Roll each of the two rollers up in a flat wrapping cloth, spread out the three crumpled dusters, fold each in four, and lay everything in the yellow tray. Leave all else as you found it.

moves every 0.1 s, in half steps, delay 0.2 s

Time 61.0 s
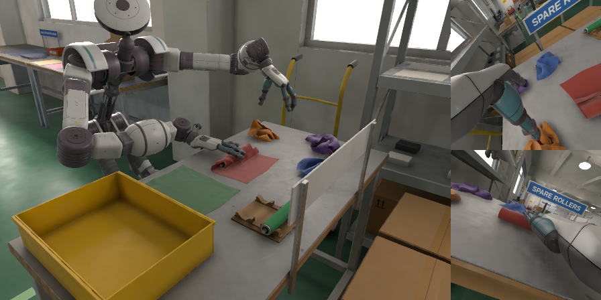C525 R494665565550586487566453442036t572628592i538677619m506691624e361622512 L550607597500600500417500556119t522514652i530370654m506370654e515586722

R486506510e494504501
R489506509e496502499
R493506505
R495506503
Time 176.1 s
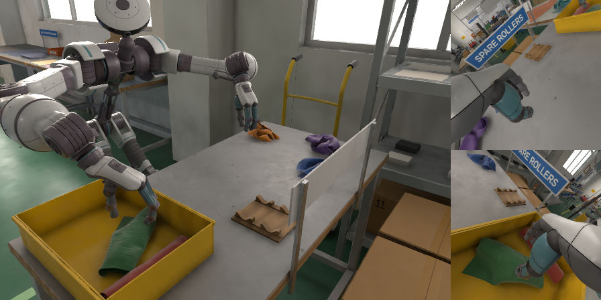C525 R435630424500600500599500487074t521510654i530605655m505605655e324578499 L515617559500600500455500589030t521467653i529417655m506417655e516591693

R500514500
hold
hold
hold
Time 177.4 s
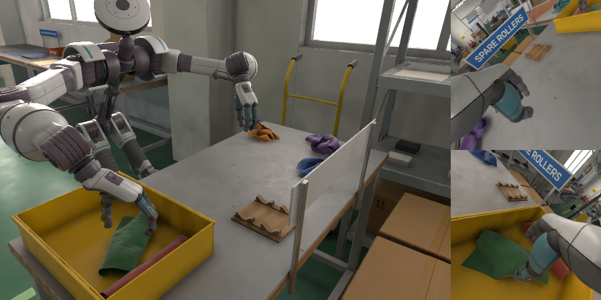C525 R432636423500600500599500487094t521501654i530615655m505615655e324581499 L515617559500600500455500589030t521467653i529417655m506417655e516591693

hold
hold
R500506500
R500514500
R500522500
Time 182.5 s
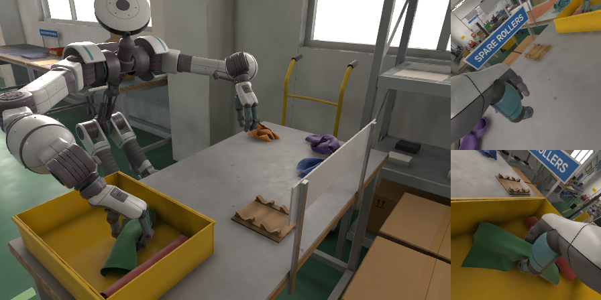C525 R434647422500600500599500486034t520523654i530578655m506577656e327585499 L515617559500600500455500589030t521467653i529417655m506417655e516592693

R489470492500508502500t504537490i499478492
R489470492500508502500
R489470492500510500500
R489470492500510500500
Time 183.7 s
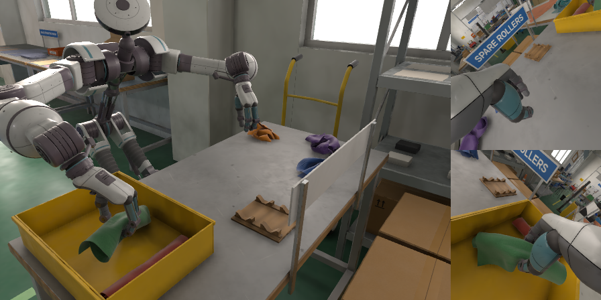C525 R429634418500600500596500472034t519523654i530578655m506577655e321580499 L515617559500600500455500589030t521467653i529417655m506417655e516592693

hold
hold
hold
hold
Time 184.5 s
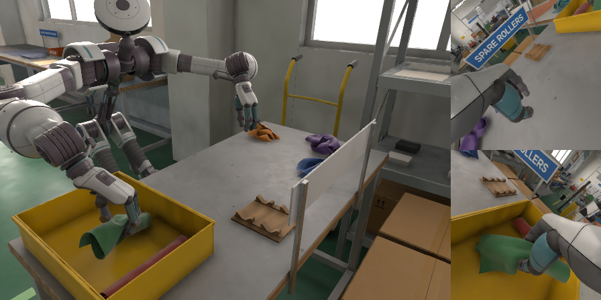C525 R429634418500600500596500472034t519523654i530578655m506577655e321580499 L515617559500600500455500589030t521467653i529417655m506417655e516592693

hold
Rm500486495
hold
hold
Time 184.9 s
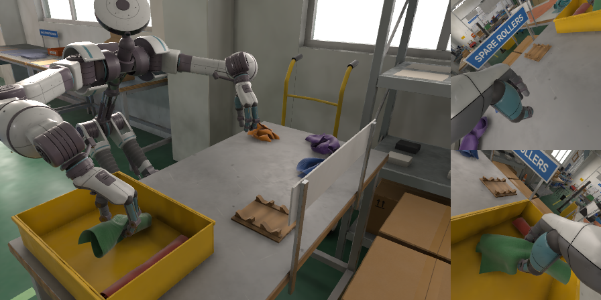C525 R429634418500600500596500472034t519523654i530578655m506577655e321580499 L515617559500600500455500589030t521467653i529417655m506417655e516592693

Rm500485494
hold
hold
hold
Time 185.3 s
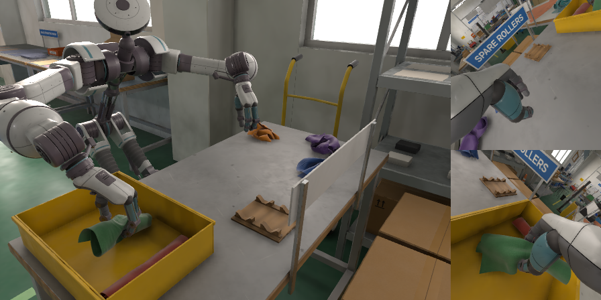C525 R429634418500600500596500472034t519523654i530578655m506577656e321580499 L515617559500600500455500589030t521467653i529417655m506417655e516592693

hold
R498500502500502500500
R496504501500504500500e490494503
R492510501500508500500
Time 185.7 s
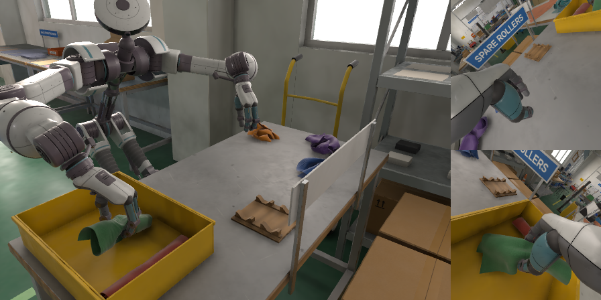C525 R429634418500600500596500472034t519523654i530578655m505577656e321580499 L515617559500600500455500589030t521467653i529417655m506417655e516592693

R490514503500510500500
R490518503500510500500
R490518503500508500500
R490520503500508500500i500477492
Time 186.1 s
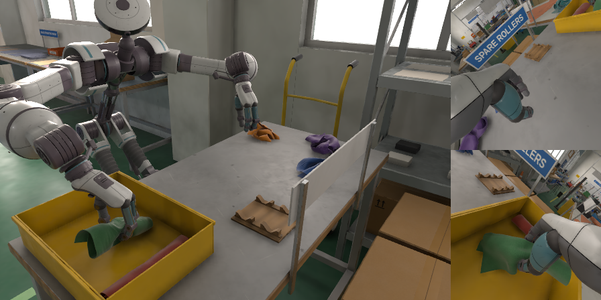C525 R427637418500600500594500466034t519523654i530578655m505577656e318579500 L515617559500600500455500589030t521467653i529417655m506417655e516592693

R490522503500508500500
R490522501500508500500
R490522501498508500500t505537490
R492524501498506500500
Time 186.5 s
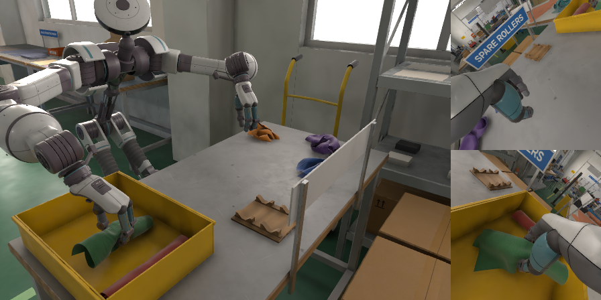C525 R425641419500600501592500461034t519523654i531578655m505577657e315581500 L515617559500600500455500589030t521467653i529417655m506417655e516592693

R492524503500504500500i498477492
R494520503500504500500
R496516501
R496510501
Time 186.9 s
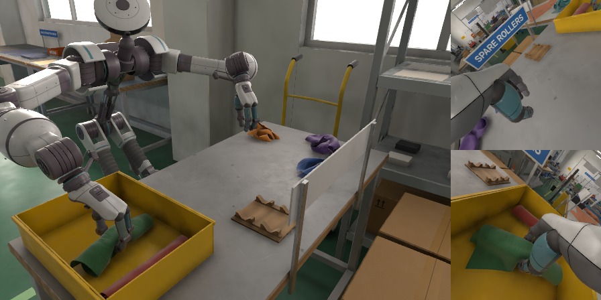C525 R423646419500600501590500457034t519523654i531578655m505578657e313582501 L515617559500600500455500589030t521467653i529417655m506417655e516592693

R498506502500502502500
hold
hold
R500500500
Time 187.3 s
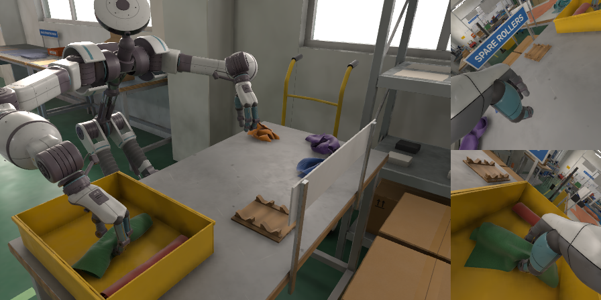C525 R423648419500600500590500456033t519523654i530577655m505578657e312583501 L515617559500600500455500589030t521467653i529417655m506417655e516592693

hold
hold
hold
hold
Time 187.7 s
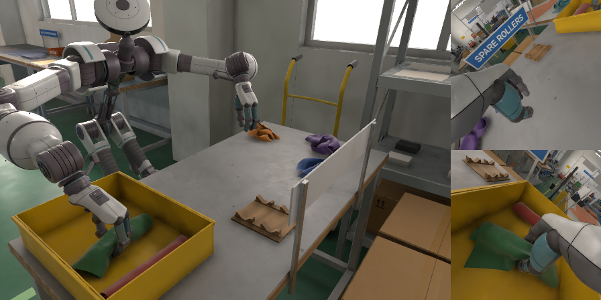C525 R423648419500600500590500456033t519523654i530577655m505578657e312583501 L515617559500600500455500589030t521467653i529417655m506417655e516592693

Rt504531493i499484494m501489495
Rt503514497i500501498m501504497
Rt502497500i500518500m501513498
Rt502492500i500521500m501519499
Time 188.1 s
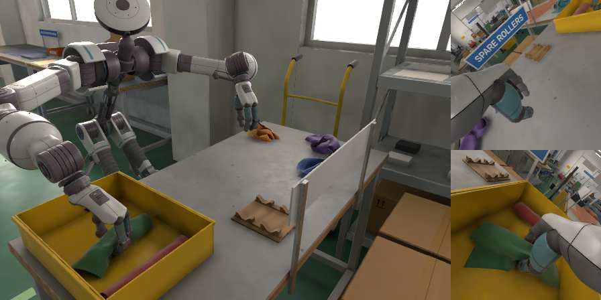C525 R423648419500600500590500456034t519524654i530578655m505578656e312583501 L515617559500600500455500589030t521467653i529417655m506417655e516592693

Rt501488500i500518499m500519499
Rt500494500i500507499m500510499
Ri500501500m500502500
hold
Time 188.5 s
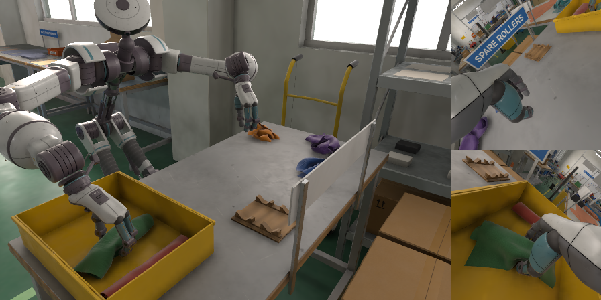C525 R423648419500600500590500456059t521518653i530598655m506597655e312583501 L515617559500600500455500589030t521467653i529417655m506417655e516591693

hold
R500492500
R500484500t500499500i500502500m500502500e498488500
R500476500
R500468500
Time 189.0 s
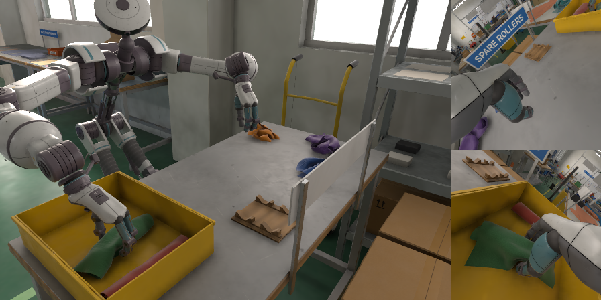C525 R423647419500600500590500456063t521516653i530600655m506600655e312583501 L515617559500600500455500589030t521467653i529417655m506417655e516592693

R500464500
R500462502
R503466508
R508472515500498500500
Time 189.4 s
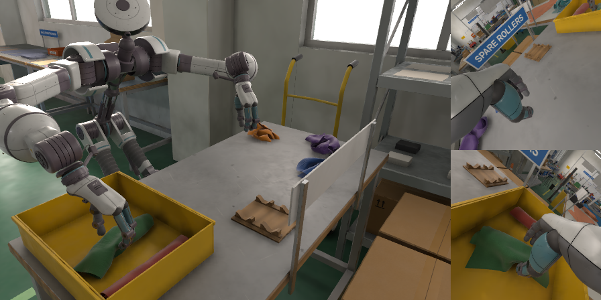C525 R423641419500600500590500456065t521515653i530601655m506601655e311580501 L515617559500600500455500589030t521467653i529417655m506417655e516592693

R513486524
R512502528500498500500
R509520521500498500500
R503532508
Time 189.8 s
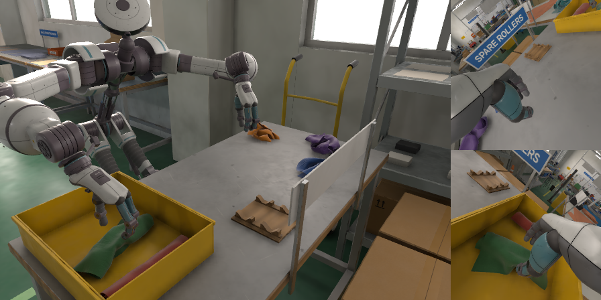C525 R424636423500600500590500456065t521515653i530601655m506601655e310579501 L515617559500600500455500589030t521467653i529417655m506417655e516592693

R502538502e502508500
R500540500e502504500
R500534500
R500530502
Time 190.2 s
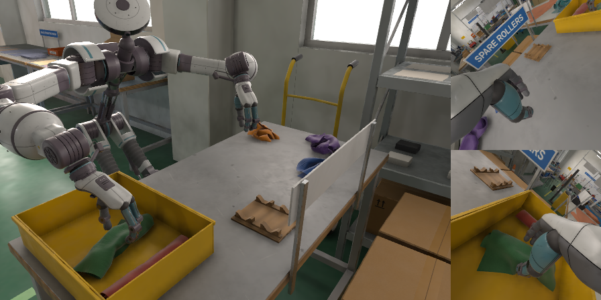C525 R425643425500600500590500457065t521515653i530601655m506601655e309580501 L515617559500600500455500590030t521467653i529417655m506417655e516592693

R500520500
R500514500
hold
hold
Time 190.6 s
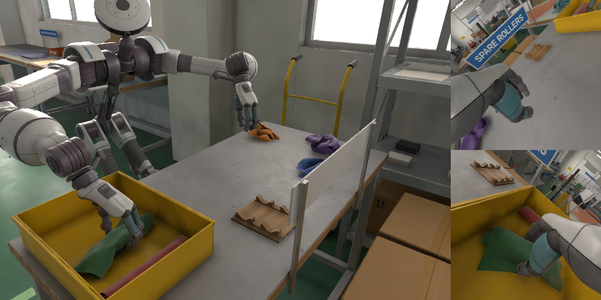C525 R425648425500600500590500457066t521515653i530601655m506601655e310581501 L515617559500600500455500589030t521467653i529417655m506417655e516592693

R500500500
hold
Rt500502500i500498500m500498500
Rt500505500i500495500m500495500
Rm500495500
Rt500504500i500495500m500495500
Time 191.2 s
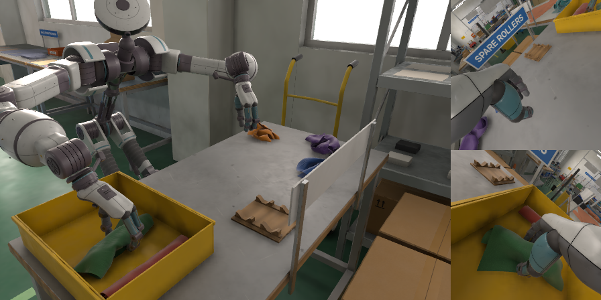C525 R425649425500600500590500457065t521516653i530601655m506601655e310582501 L515617559500600500455500589030t521467653i529417655m506417655e516592693

Rt500504500i500495500m500495500
Ri500495500m500495500
Rt500504500i500494500m500495500
Rt500504500i500494500m500495500
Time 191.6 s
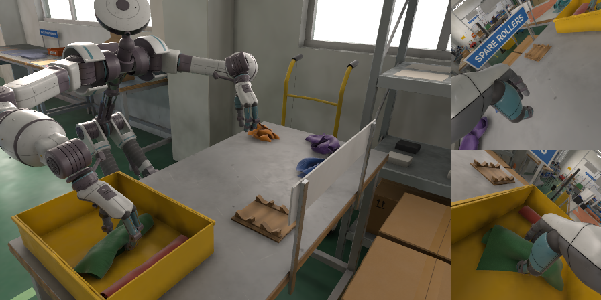C525 R425649425500600500590500457051t521522653i530594655m506593655e310582501 L515617559500600500455500589030t521467653i529417655m506417655e516592693

Rt500504500i500494500m500495500
Rt500504500i500494500m500495500
Rt500504500i500494500m500495500
Rt500505500i500494500m500495500
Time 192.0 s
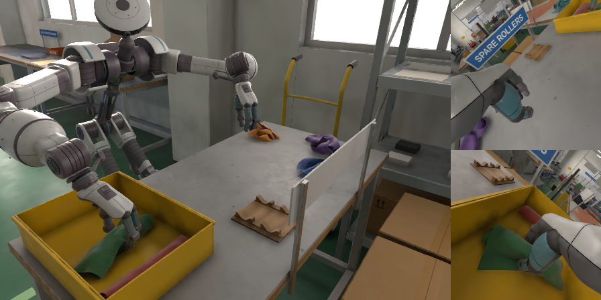C525 R425649425500600500590500457040t521526653i530586655m506587655e310582501 L515617559500600500455500589030t521467653i529417655m506417655e516592693

Rt500506500i500493500m500495500
Rt500502499i500497499m500494499
Rt500502499m500493499
Rt501509498i500493498m500497498
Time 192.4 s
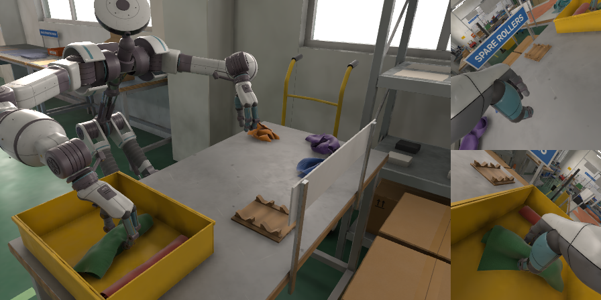C525 R425648425500600500590500457037t521526654i530583656m506583655e310582501 L515617559500600500455500589030t521467653i529417655m506417655e516592693

Rt502521496i500486497m500494497
Rt503532492i499480494m500491496
Rt503535491i499478493m500489496
hold
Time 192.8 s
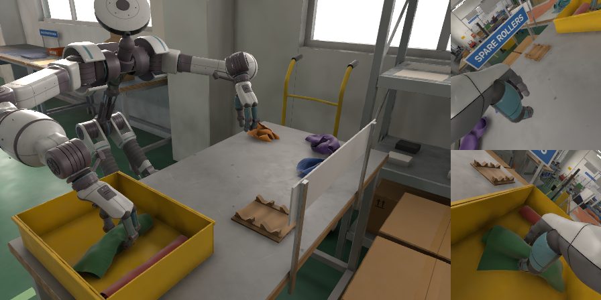C525 R425649425500600500590500457036t521526653i530582655m506582655e310582501 L515617559500600500455500589030t521467653i529417655m506417655e516592693

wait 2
R500496498
R502492498t502513498i500493498m500496499
R503488496500502500500t503524495i500486496m501492497
R503484496t504534491i500479493m501489496
R505480497500502500500
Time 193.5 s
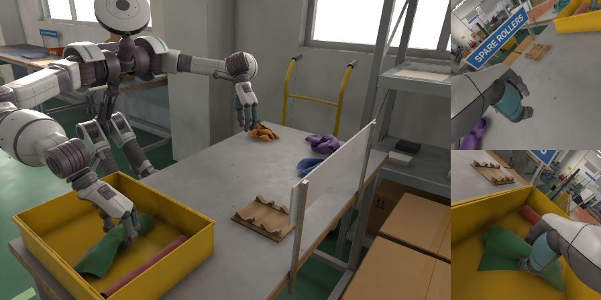C525 R425648425500600500590500457035t520526654i530582655m506583655e310582501 L515617559500600500455500589030t521467653i529417655m506417655e516592693

R505476497500502500500
R505478495500504500500
R503482496
R502486498
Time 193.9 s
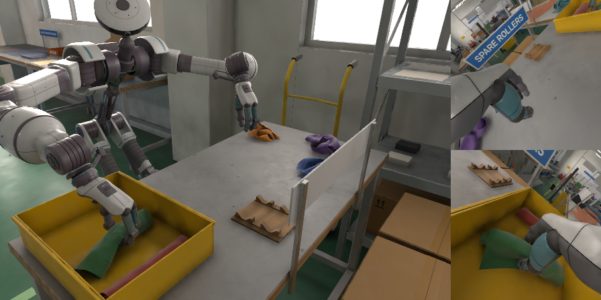C525 R426645424500600500590500456035t520527654i531582655m506583655e311581501 L515617559500600500455500589030t521467653i529417655m506417655e516592693

R502490498
hold
R500496500
hold
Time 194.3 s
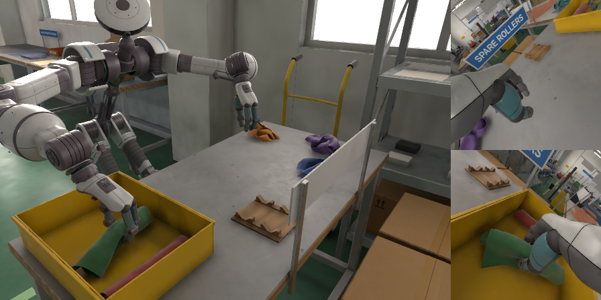C525 R427642423500600501589500454035t520527654i531582655m506583655e312580501 L515617559500600500455500589030t521467653i529417655m506417655e516592693

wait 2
R505492497498504500500
R509486493498506500500
R514478488500508500500
R516472484500510500500
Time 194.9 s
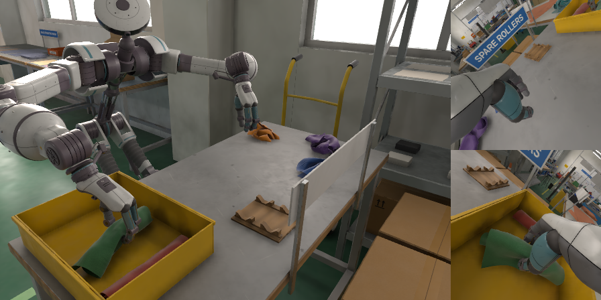C525 R427641422500600500588500453035t520527654i531582655m506583655e312580501 L515617559500600500455500589030t521467653i529417655m506417655e516592693

R521470481498512500500
R523474477496514497500e523486497
R530482476495512495500e529490496
R530490474493510493500e527496496
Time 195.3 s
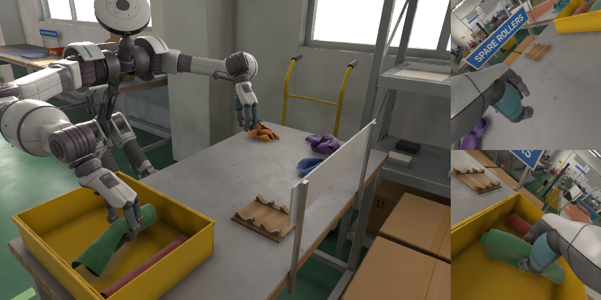C525 R431636419501600500584499446035t520527654i531582655m506583655e316579500 L515617559500600500455500589030t521467653i529417655m506417655e516592693

R532494474493510491500
R528504476491510491500
R521508481489506488500
R509518491489504488500
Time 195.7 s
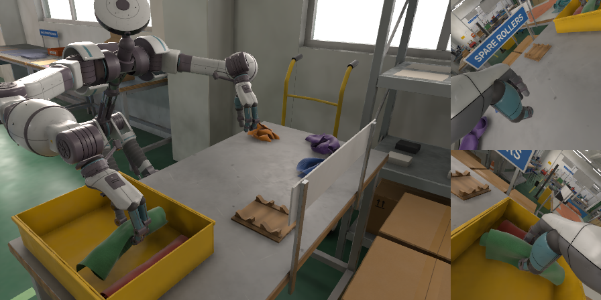C525 R438635414506600496580493440035t520527654i531582655m506583655e322578499 L515617559500600500455500589030t521467653i529417655m506417655e516592693

R502518498493502491500
R500512502495500495500
R500506502496500497500
hold
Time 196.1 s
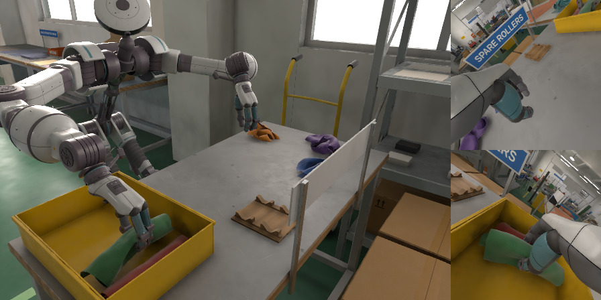C525 R440638411512599491578485439035t520527654i531582655m506583655e321580499 L515617559500600500455500589030t521467653i529417655m506417655e516592693

hold
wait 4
R498500502
R495504503498500498500
R493508505
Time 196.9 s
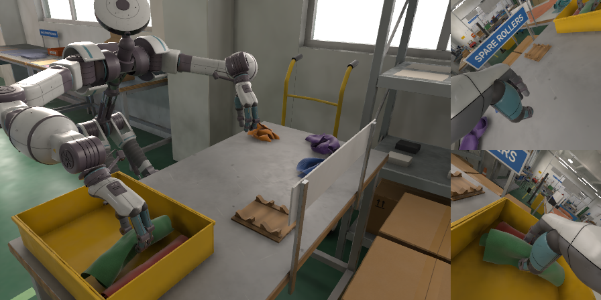C525 R440639411513598489577483439035t520527654i531581655m506583655e320581500 L515617559500600500455500589030t521467653i529417655m506417655e516592693

R491510507498500498500
R491510509498500498500
R489512509498500498500
R489512509
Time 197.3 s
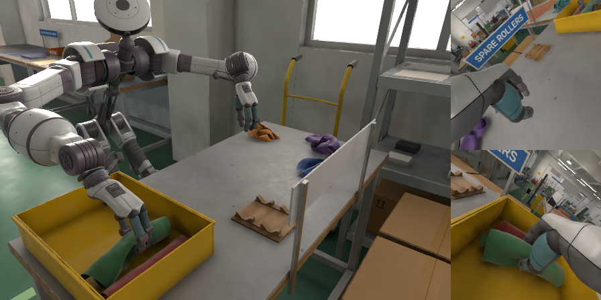C525 R439641412515598488577481439035t520527654i531582655m506583655e318582500 L515617559500600500455500589030t521467653i529417655m506417655e516592693

R488512511
R488510513
R486508510
R488506511
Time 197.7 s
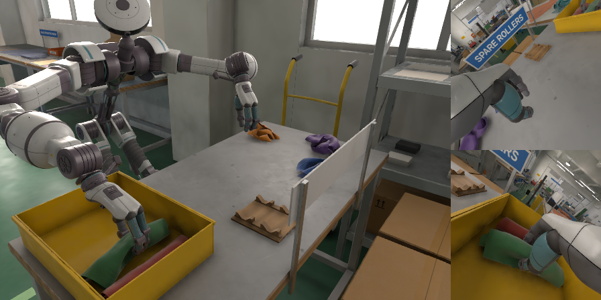C525 R437644414516598488577480439035t520527654i531581655m506583655e314583500 L515617559500600500455500589030t521467653i529417655m506417655e516592693

R491506509
R493504505
R495502503
hold
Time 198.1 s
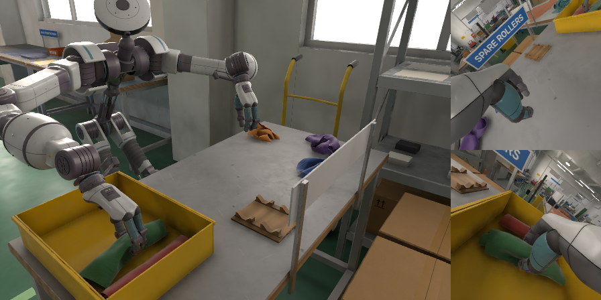C525 R434646416516598487577480439035t520527654i531581655m506583655e311583501 L515617559500600500455500589030t521467653i529417655m506417655e516592693

R498498502
hold
hold
hold
R500500502498500500500
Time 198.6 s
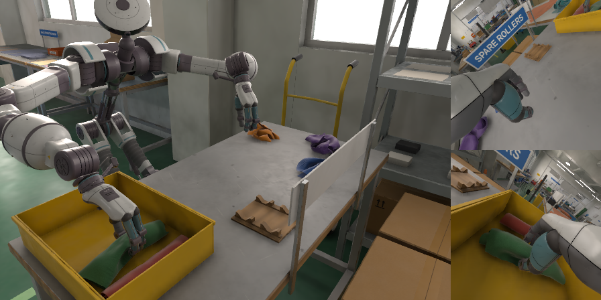C525 R434647416516598488577480439035t520527654i531581655m506583655e310583501 L515617559500600500455500589030t521467653i529417655m506417655e516592693

R498502502
R495504503
hold
R498500502
hold
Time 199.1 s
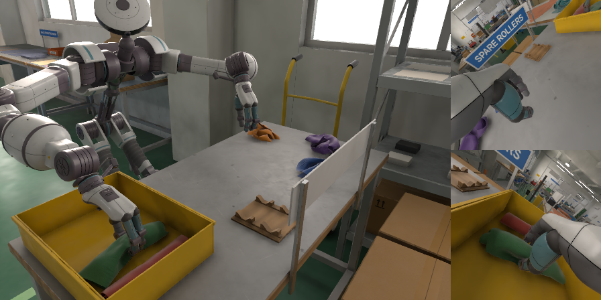C525 R433647417516598487577479440035t520527654i531581655m506583655e309583501 L515617559500600500455500589030t521467653i529417655m506417655e516592693

hold
R500502500
Re500494500
R500504500
R500506500
hold
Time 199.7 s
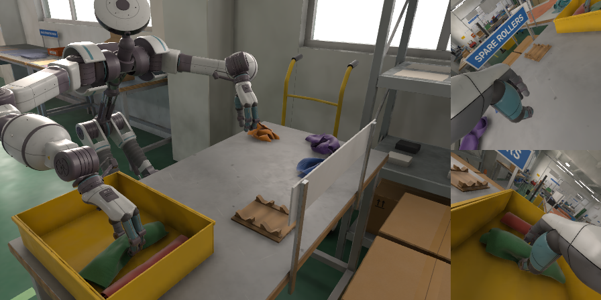C525 R433647417516598487577479439035t520527654i531582655m506583655e309583501 L515617559500600500455500589030t521467653i529417655m506417655e516592693

hold
Rt504530492i499482494m500490496
Rt503514497i499496498m500501498
R500504500502500500500t502496500i499512500m499512499
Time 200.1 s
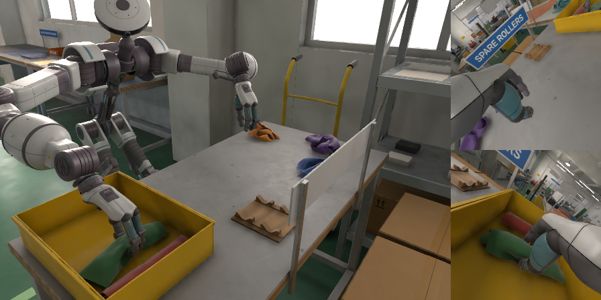C525 R433647417516598487577480439035t519527653i531582655m506583655e309583501 L515617559500600500455500589030t521467653i529417655m506417655e516592693

Rt502489500i499517500m499515499
R502500498t502486500i499516500m500513500
R500500498500500502500t501486500i500508500m500506500
Rt501489500i500501500m500501500
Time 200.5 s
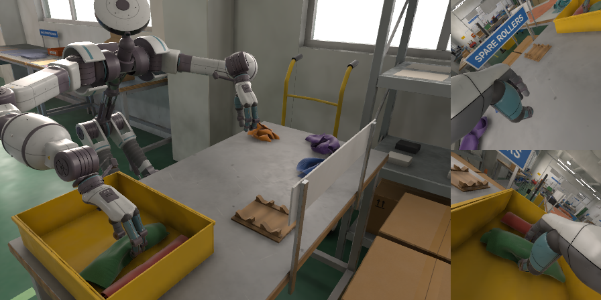C525 R433648417515598488577481439047t521526653i530592655m506594654e310583501 L515617559500600500455500589030t521467653i529417655m506417655e516592693

R500500500
R500500500502500500500
hold
Rt500500501i500499500
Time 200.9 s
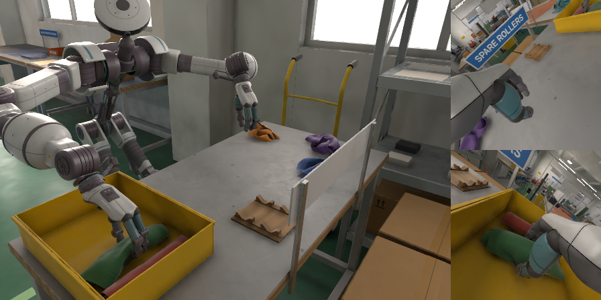C525 R433647417514598488577482439066t522513653i530600655m506600654e310582501 L515617559500600500455500589030t521467653i529417655m506417655e516592693

R500500500500500502500t500507500i500497500m500498500
Rt500512499i500494499m500497499
R500500500500500500500t500515499i500492499m500496499
Rt500510499m500496499
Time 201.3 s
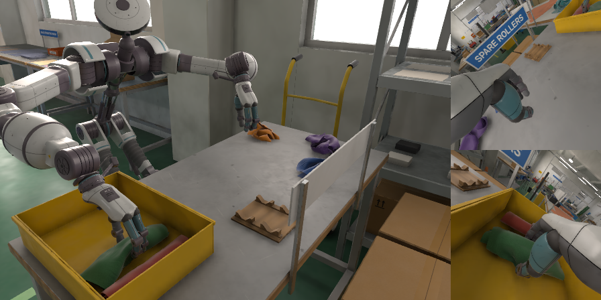C525 R433647417513599489577483439062t522516653i530597655m506598654e311582501 L515617559500600500455500589030t521467653i529417655m506417655e516592693

Rt500504500m500496500
hold
Rt499498501m500497501
hold
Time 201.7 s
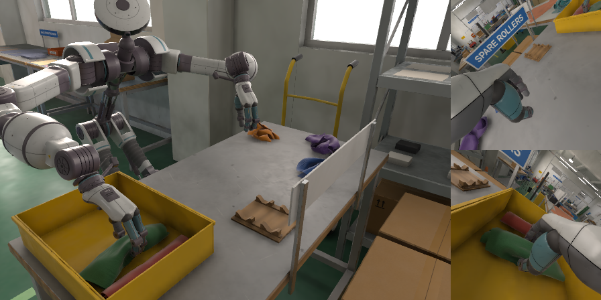C525 R433647417513598489577483439044t522527652i530591654m506593653e311582501 L515617559500600500455500589030t521467653i529417655m506417655e516592693

R500494500
R500484500i500499501m500499500
R500470500502500502500m500499500
R500456500
R500448502504500503500i500499500m500499500
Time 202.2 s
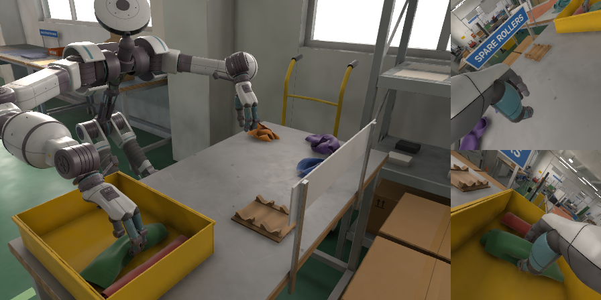C525 R433646417514598489577483439045t521525653i530590654m506591654e311582501 L515617559500600500455500589030t521467653i529417655m506417655e516592693

R498442502503500505500m500499500
R497440504503500505500t500497500i500504500m500503500e504472499
R495440507503500505500t500494500i500508500m500507500
R492440511503500505500t500492500i500509500m500509500
